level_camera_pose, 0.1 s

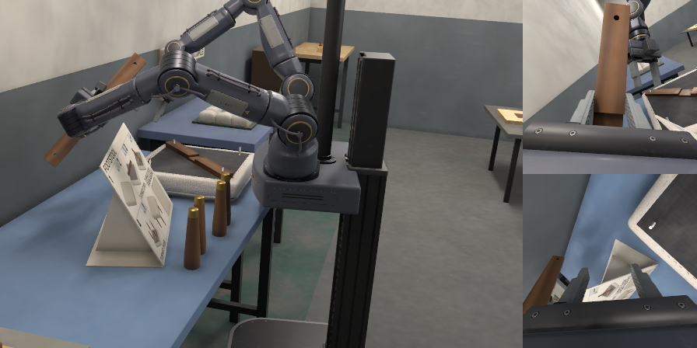R -340 468 1921, -36 82 -45, 76 53 36, 63. L -436 394 1767, 11 -6 99, 80 60 -5, 43. Base. Camera 734, 2 32 95, 100 -6 0
R415617730464582455576553536063 L391599692511494599580560495043 B500500500

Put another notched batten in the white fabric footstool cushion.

R406606723466564431575563521063 L400588695526473593577564497029
